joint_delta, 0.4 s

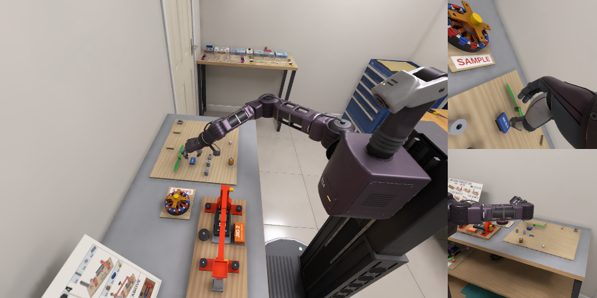R joints 83 51 -94 93 46 -57 36, 606 -253 954, 12 -32 -94, 97 26 4, 37, tips 12 15 105, 20 65 106, 5 64 106, -8 33 55, -18 33 50. Torso joints 684. Base. Camera 444 426 1614, 2 -75 -66, -100 -7 4

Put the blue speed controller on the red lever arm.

R458514537393628576497501t500500500i500500500m500500500r500500499l500500500 B500500500
